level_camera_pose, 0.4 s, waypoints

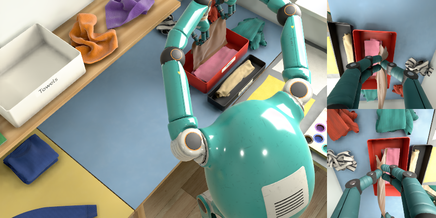R 226 1370 1476, -5 100 4, 75 7 -65, 0, tips 0 -7 143, 12 7 145, -12 7 145. L 100 1379 1327, -5 100 5, -76 -7 65, 0, tips 0 7 143, 12 -8 145, -12 -8 145. Base. Camera 1614, -3 82 57, 100 4 0
R557842619495600504575507435000t500500500i500500500m500500500 L525845582495600505424493565000t500500500i500500500m500500500 B500500500

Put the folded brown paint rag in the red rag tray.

R553842622493600505575509435001t500505497i500496499m500495498 L522844585493600506424491565000t500494498i500505498m500504498
